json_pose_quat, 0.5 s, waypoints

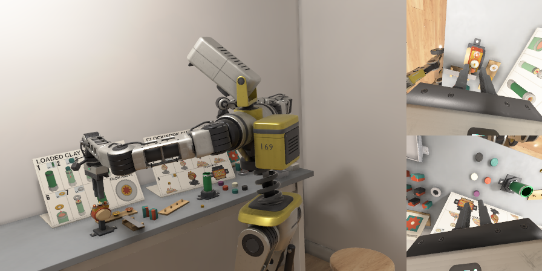R 340 -331 195, 0 1 -100, -14 99 1, 19. L 526 313 151, 0 0 -100, 95 -31 0, 25. Base. Camera -629 1310 645, 54 -82 -20, -84 -54 -8
{"right": {"position": [0.340, -0.331, 0.195], "rotation": [0.001, -0.068, 0.998, 0.004], "gripper": 0.019}, "left": {"position": [0.526, 0.313, 0.151], "rotation": [0.001, 0.811, 0.585, 0.000], "gripper": 0.025}, "base": [0.000, 0.000, 0.000]}

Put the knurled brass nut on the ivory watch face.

{"left": {"position": [0.435, 0.168, 0.164], "rotation": [0.001, 0.601, 0.799, -0.002]}}
